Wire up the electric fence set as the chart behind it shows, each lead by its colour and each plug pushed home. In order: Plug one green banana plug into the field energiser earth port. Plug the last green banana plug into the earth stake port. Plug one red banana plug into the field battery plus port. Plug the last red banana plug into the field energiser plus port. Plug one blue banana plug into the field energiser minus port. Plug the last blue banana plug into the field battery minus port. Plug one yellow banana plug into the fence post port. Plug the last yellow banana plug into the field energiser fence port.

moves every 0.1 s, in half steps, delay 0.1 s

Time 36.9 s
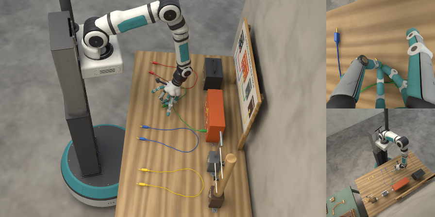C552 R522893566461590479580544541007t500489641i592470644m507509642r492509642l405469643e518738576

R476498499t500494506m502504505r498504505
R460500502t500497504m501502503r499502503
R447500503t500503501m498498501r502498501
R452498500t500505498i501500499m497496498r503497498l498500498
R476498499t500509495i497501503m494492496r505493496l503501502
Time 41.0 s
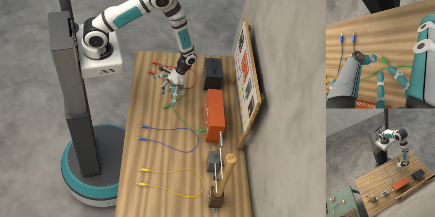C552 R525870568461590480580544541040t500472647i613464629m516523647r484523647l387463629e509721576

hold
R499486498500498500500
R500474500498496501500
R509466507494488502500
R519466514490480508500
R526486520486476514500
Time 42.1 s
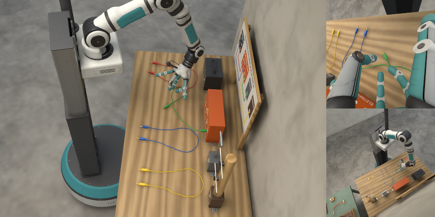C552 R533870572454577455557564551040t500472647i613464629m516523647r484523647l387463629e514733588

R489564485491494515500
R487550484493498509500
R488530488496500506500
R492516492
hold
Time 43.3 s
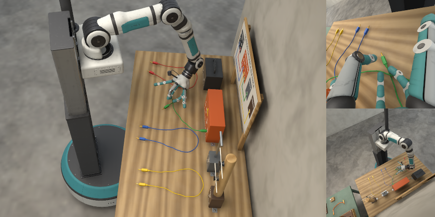C552 R530886569447566446546575547040t500472647i613464629m516523647r484523647l387463629e520753591

R482518484
R479522481
R482522482t500501500m500499500r501499500
R485518485
R489516489t500502500m499499500r501498500
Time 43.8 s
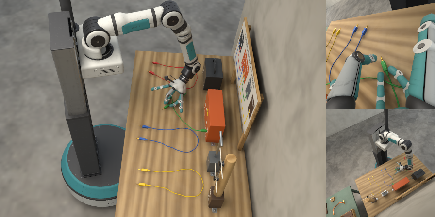C552 R526892565447566446546576547039t500473647i613464629m516522647r484522647l387463629e521756589

R496514495t500502499m499498499r501498499
R500508500t500509496i498500502m495494497r505494497l502501502
Rt500515493i495501504m492491495r508491495l505502505
R497504499t500515493i493502506m491491495r508492495l507502506
Rt500493504i502499498m502504503r498506503l498499498
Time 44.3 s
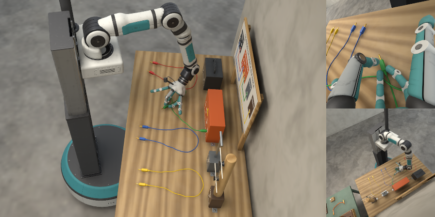C552 R525894564447566446546575547020t500485642i609465633m513515644r488513643l390464632e521758589

R499498498t500490506m502508504r498508504
Rt500494506m502507503
Rt500502501r499505502
Rt500504498i501500499m497498499r503499500l500501500
Rt500511494i497501502m492492496r507493496l503501503
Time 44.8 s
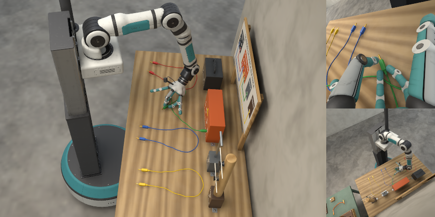C552 R525894564447566446546575547025t500480647i612463630m514517646r487516645l387463629e521758589

Rt500516490i494502505m488487492r511488492l506502505
Rt500515490i493502506m488487491r511488491l506502505
Rt500509494i495502504r511491493l506502505
Rt500503499i497501502r511495495l506502505
Rt500499502i498501502m490497496r510498497l506502505
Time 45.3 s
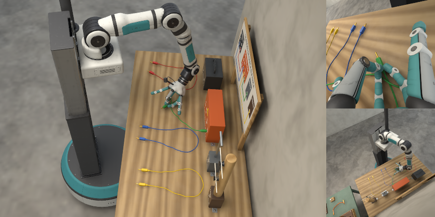C552 R525894564447566446546575547003t500497636i602467639m512506642r488505641l394466635e521759589

Rt500500501m489496495r510497495l506502504
R497492499t500502500i501500499m488494495r511496495
R497484499t500503499m488493494r512495494
R499474498i498501501l504501502
R499464498t500504499i496501502m487493493r513494494l505502503
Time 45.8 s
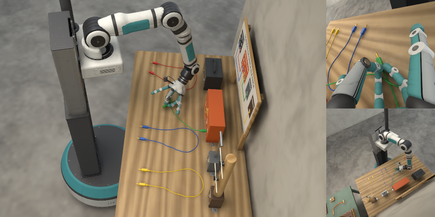C552 R525892564447566446546575547003t500498637i600468640m512506643r488505642l402468640e521757589

R499458498t500504498i495501503l506502503
R499456498i495501503r513494493
R499466498t500504497i496501502m486492491r513493492l504501502
R497478499l504501502
Rm486492492
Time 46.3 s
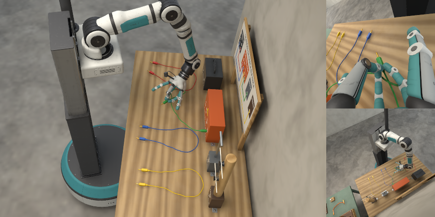C552 R525883564448566446546575547002t500499638i593469644m512505644r488504643l409470644e519748588

Ri498501501
Ri498501501
Ri498501501
R498496496500498500500i498501501
R498490496503496501500t500504498
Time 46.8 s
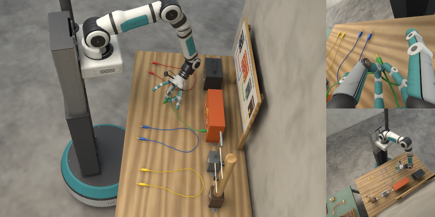C552 R525882564447566446546575547002t500499638i591470645m512505644r488504643l411471645e519747589

R498480496506494500500
R498468490513488499500r514493492
R499456483519480499500t500504497m486492491
R500452474523476499500
R501454467526476500500
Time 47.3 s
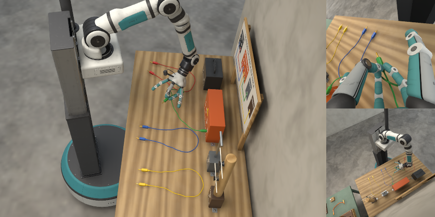C552 R526874562454572448539569561002t500499638i590471645m512505644r488504644l411471645e516737587

R503458460527476497500
R503462455526474496500
R502466454524474496500
R503468451524474494500
R505472448523474493500
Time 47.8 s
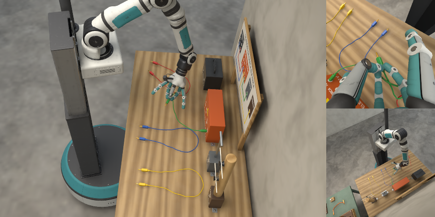C552 R527865551468585458523551583002t500499638i590471645m512505644r488504644l411471645e508719575

R504476446520474492500
R504480446520472490500
R504482446518472490500
R505484444515472489500
R507486443514472488500
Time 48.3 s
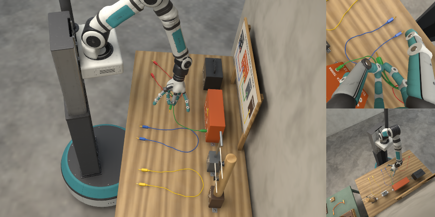C552 R530859537485594468503532595001t500499638i590471645m512505644r488504644l411471645e499708562

R505488444512472488500
R505492444510470487500
R507494443509470485500
R507496443507470486500
R507500443505470485500
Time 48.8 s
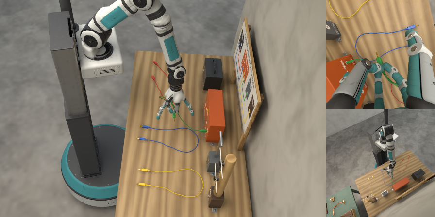C552 R533858522504597478480523595001t500499638i590471645m512505644r488504644l411471645e492704550

R507502443503470486500
R507502443500468485500
R509502442500468485500
R509506444498470486500t500504498
R511506443496470484500
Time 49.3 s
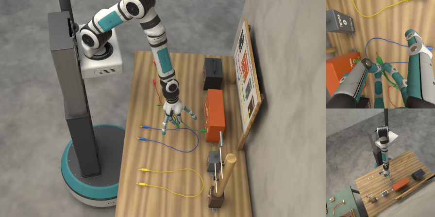C552 R536859506523596483456525586001t500500638i590471645m512505644r488504644l411471645e488705539

R512510445495468483500
R514510444493468483500
R512514445491470484500
R513516447490470482500
R514518451489470483500
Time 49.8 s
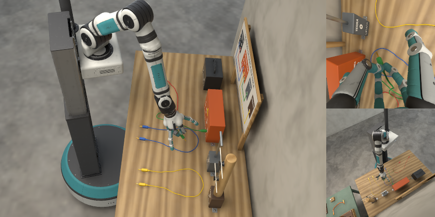C552 R540863492541591488437537568001t500500638i590471645m512505644r488504644l411471645e486711526

R515520453487470484500
R516524454486470482500
R517526456486470482500
R520526459484470483500
R521528461484472483500
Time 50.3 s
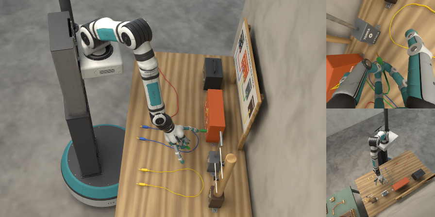C552 R546870479557581492428555542001t500500638i590471645m512505644r488504644l411471645e486722513

R522530465483472481500
R526532470482472482500t500504497
R528534473480474484500
R530534479482476484500r515492491
R529528486486480486500
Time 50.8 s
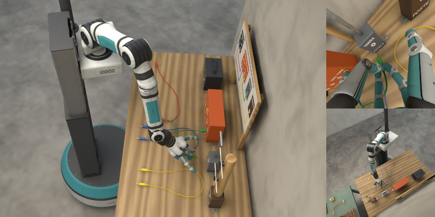C552 R554879470571570496431571513001t500500638i590471645m512505644r488504644l411471645e486738503

R523522493489486489500
R514512498492492492500
R507506501497496497500
hold
hold
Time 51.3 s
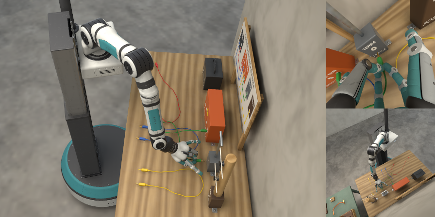C552 R559883469576565499435576501001t500500638i590471645m512505644r488504644l411471645e488748500

hold
R498498501
Rr515493491
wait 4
R497498503
R498498505
hold
hold
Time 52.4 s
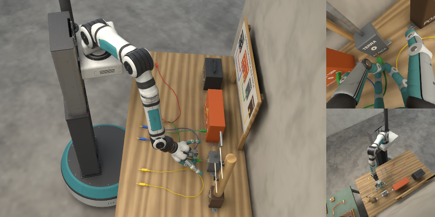C552 R559883469576565499435576501001t500500638i590471645m512505644r488504644l411471645e488748500

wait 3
R502496499499496498500
R506496500499494498500
R511498500500492500500
R513498499500490500500
R514496498500492500500
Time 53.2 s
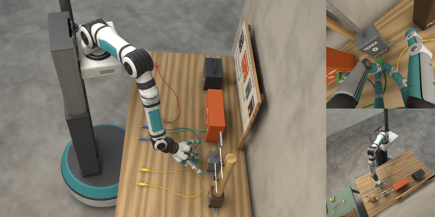C552 R561883469576565502435576499001t500500638i590471645m512505644r488504644l411471645e488749500

R513496499500496500500
R513496501500500500500
R512498502500506500500
R512498502500512500500
R512496502499514498500
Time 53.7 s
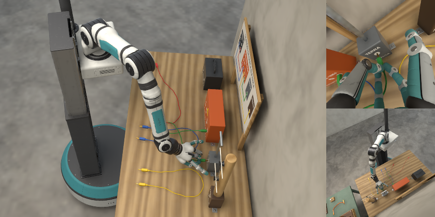C552 R564883468576565503435576497001t500500638i590471645m512505644r488504644l411471645e489750501

R509496501t500503498r516492490
R506498500500504500500m485492491
hold
hold
hold
